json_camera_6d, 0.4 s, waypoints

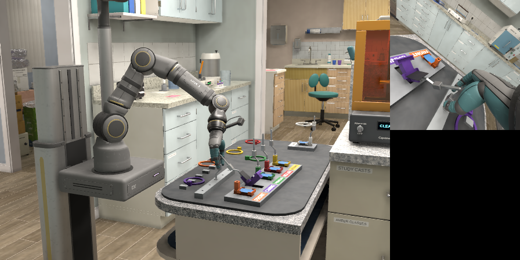R 85 115 1464, 17 98 11, -42 18 -89, 15, tips 13 20 104, 13 59 105, 5 37 63. Base. Camera 481, -1 -98 -19
{"arm": {"position": [0.085, 0.115, 1.464], "rotation": [0.894, -0.105, -0.436, -0.415, 0.175, -0.893], "gripper": 0.015, "thumb": [0.013, 0.020, 0.104], "index": [0.013, 0.059, 0.105], "middle": [0.005, 0.037, 0.063]}, "base": [0.000, 0.000, 0.000]}

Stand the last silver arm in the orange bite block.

{"arm": {"position": [0.086, 0.121, 1.465], "rotation": [0.894, -0.106, -0.435, -0.413, 0.177, -0.893], "gripper": 0.013, "thumb": [0.013, 0.022, 0.104], "index": [0.013, 0.056, 0.105], "middle": [0.005, 0.037, 0.063]}, "base": [0.000, 0.000, 0.000]}
